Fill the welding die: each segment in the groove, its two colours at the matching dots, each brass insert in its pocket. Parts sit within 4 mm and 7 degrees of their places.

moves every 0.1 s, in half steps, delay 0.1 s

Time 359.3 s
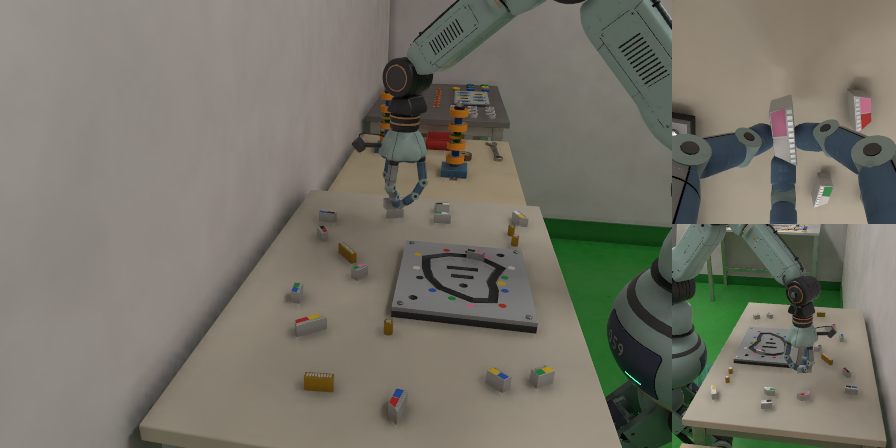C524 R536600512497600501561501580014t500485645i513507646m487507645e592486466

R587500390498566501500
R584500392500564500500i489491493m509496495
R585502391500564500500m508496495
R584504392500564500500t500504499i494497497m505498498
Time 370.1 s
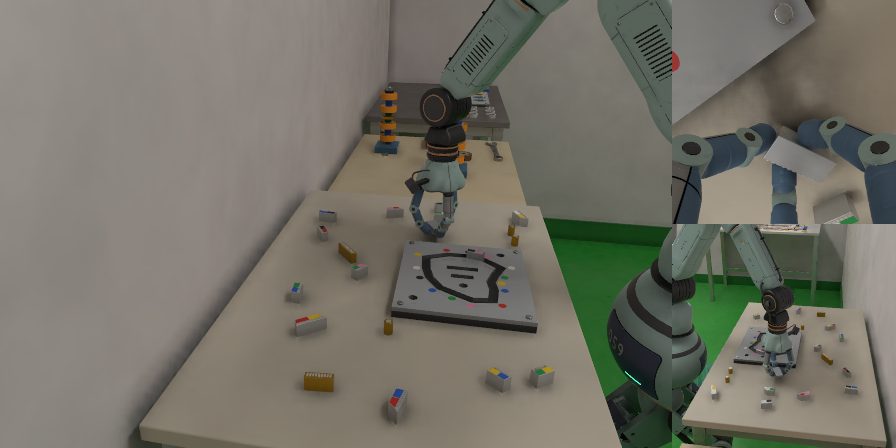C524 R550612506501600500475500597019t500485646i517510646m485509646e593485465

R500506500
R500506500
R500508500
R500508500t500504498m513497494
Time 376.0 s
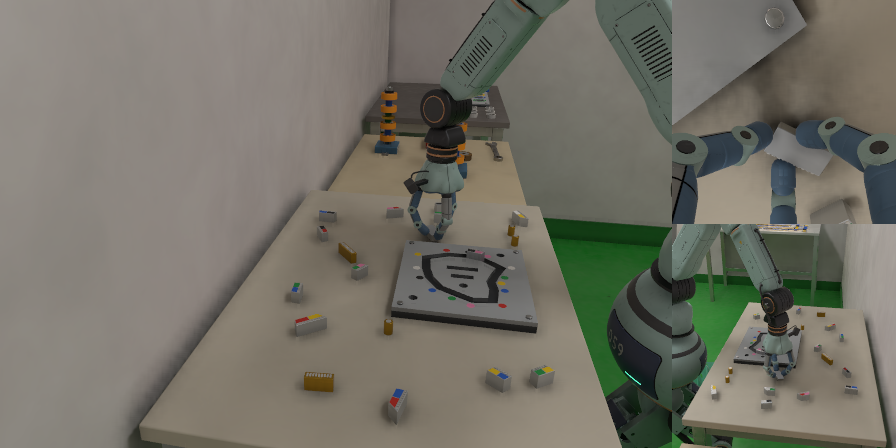C524 R549612506501600499476501597020t500483646i516509646m483509646e593486466

R490500499507500472500
R491500501507500472500i497499499
R493500500507500472500i497500499m505498498
R492502498507500472500t500503499
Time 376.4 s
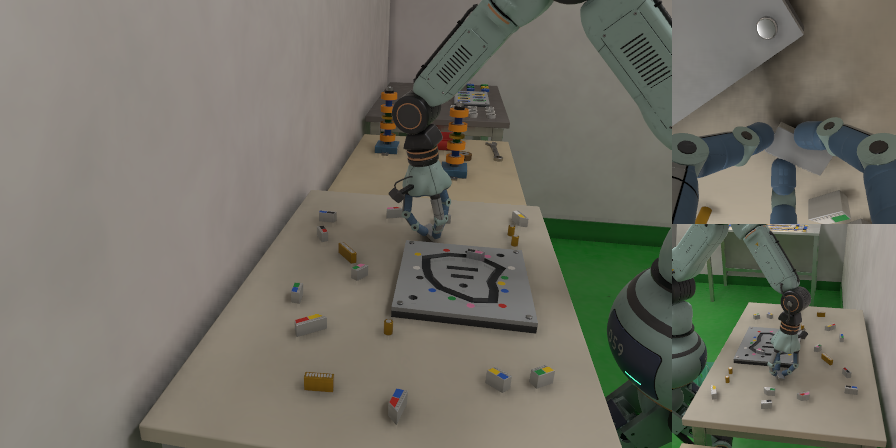C524 R548612506521598504476501597019t500483646i515508645m484509646e586491466

R492502498507500472500i496499499m505497498
R492502498508500474500t500503499
R492502498508500474500m504498498
R492502498505500478500t500501500i499500500m501499500
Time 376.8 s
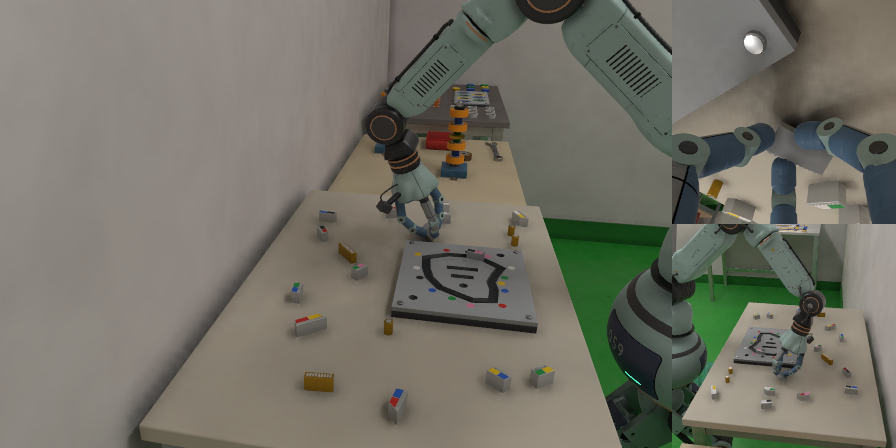C524 R547612505540591509477501597017t500484645i515508645m485509645e578497466

R493500497504500483500t500499500i501500500m499501500
R493500497503500489500t500498500i502501500m498501500
R493500497502498492500t500499500i500500499m500501500
R493500497501500494500t500497500i501501500m499501500
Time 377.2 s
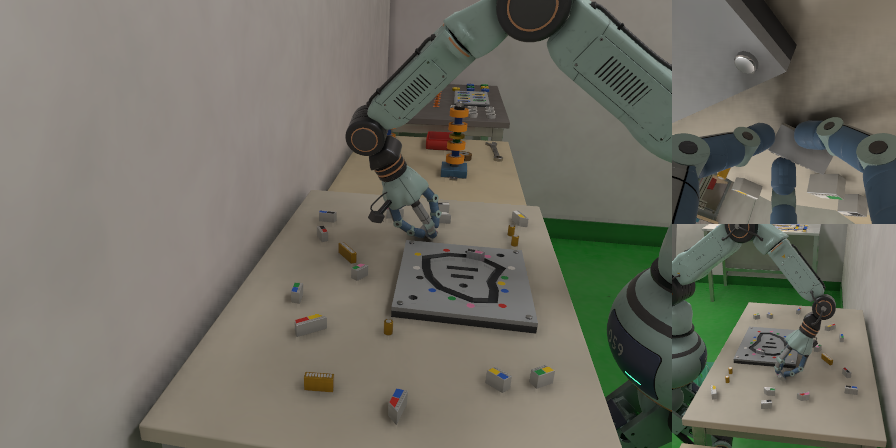C524 R545612505552584512477500597020t500483645i516508645m483509645e572504466

R493498497501500494500t500497500
R492498498501500494500
R492500498500500496500t500498501i502501501m498501501
R493502500501500497500t500498501i502502501
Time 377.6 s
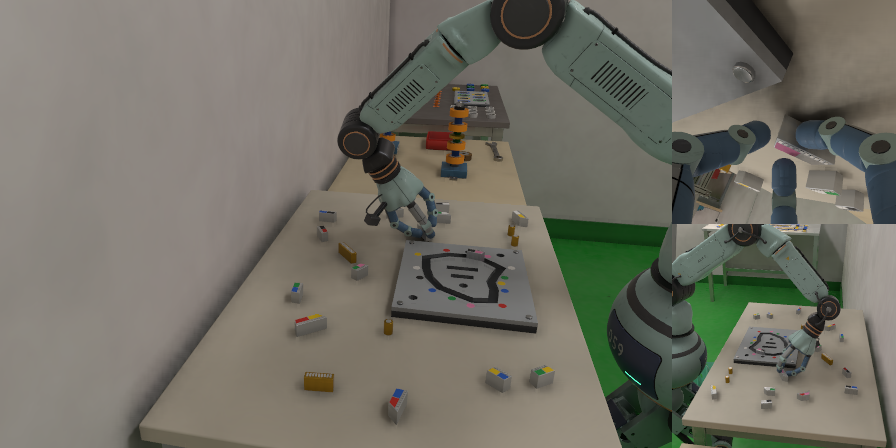C524 R544612504556582513477500597023t500480645i516509645m483510646e570506466

R494500499t500495501i505503501m496502501
R498496497498500508500
R501492497495500519500
R506484499493500530500
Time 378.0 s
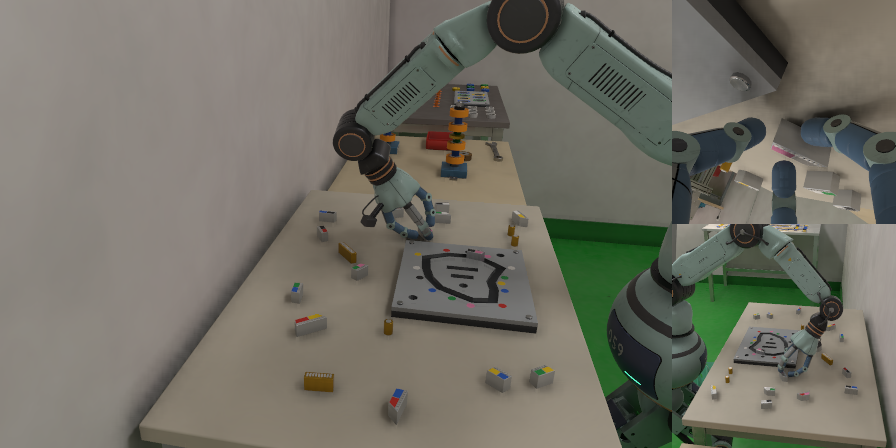C524 R543611504553584513476500597032t500476647i521512646m479512647e572504465

R508476502492500536500t500501500i500500501
R509470504490500541500t500501500
R508468502489500547500i499500500m501499500
R508474502490500544500m501500500
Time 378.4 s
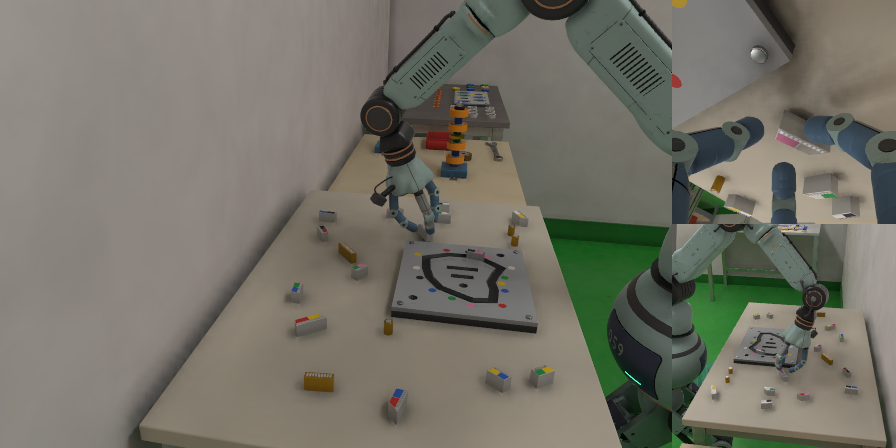C524 R543607504532594508476500597033t500476647i521512647m479512647e582493464

R506484501490500537500
R503492501495500522500
R501498502
hold
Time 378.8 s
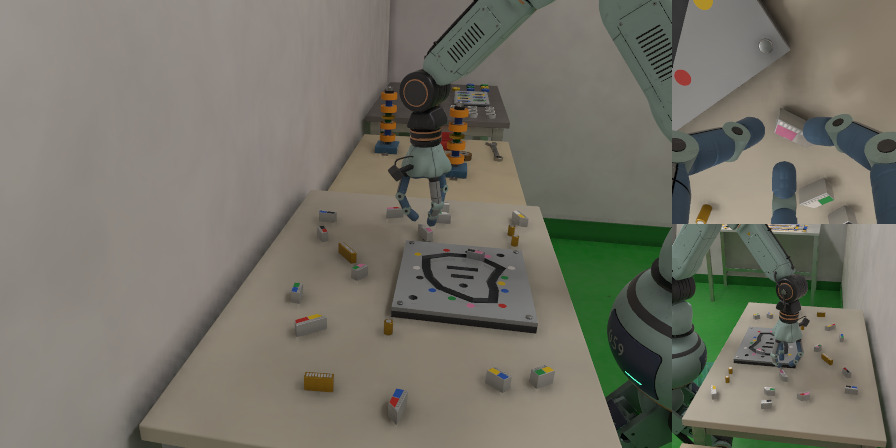C524 R544603504506600502476500597031t500476647i520512647m480512647e593484462

hold
R500500500498496501500t500501500i499499500m501499500
R501500502498488501500
R501502506498470501500
